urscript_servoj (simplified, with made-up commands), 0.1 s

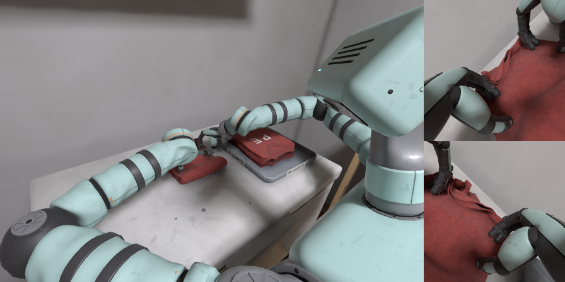R joints 102 56 -78 109 69 -74 104, 616 -55 22, 16 16 -97, 97 13 18, 36, tips 13 14 104, 18 63 105, 4 62 105. L joints 89 57 -63 115 69 -85 101, 593 71 22, 16 -16 -97, -97 14 -18, 37, tips 13 -15 104, 18 -62 105, 4 -67 105. Torso joints 118. Base. Camera 99 325 447, 67 -53 -51, -60 -80 5
right: servoj([1.7798, 0.9763, -1.3606, 1.9012, 1.1984, -1.2961, 1.8129])
right: rq_move(142)
right: set_thumb([0.013, 0.014, 0.104])
right: set_index([0.018, 0.063, 0.105])
right: set_middle([0.004, 0.062, 0.105])
left: servoj([1.5596, 0.9944, -1.0974, 2.0128, 1.2056, -1.4754, 1.7689])
left: rq_move(138)
left: set_thumb([0.013, -0.015, 0.104])
left: set_index([0.018, -0.062, 0.105])
left: set_middle([0.004, -0.067, 0.105])
set_torso([0.118])
set_base([0.000, 0.000, 0.0000])

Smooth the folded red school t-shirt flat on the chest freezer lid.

right: servoj([1.7776, 0.9703, -1.3616, 1.8853, 1.2018, -1.2869, 1.8001])
right: rq_move(94)
right: set_thumb([0.013, 0.003, 0.104])
right: set_index([0.018, 0.065, 0.105])
right: set_middle([0.004, 0.066, 0.105])
left: servoj([1.5585, 0.9878, -1.0990, 1.9994, 1.2061, -1.4689, 1.7603])
left: rq_move(78)
left: set_thumb([0.013, 0.000, 0.104])
left: set_index([0.018, -0.067, 0.105])
left: set_middle([0.004, -0.072, 0.105])
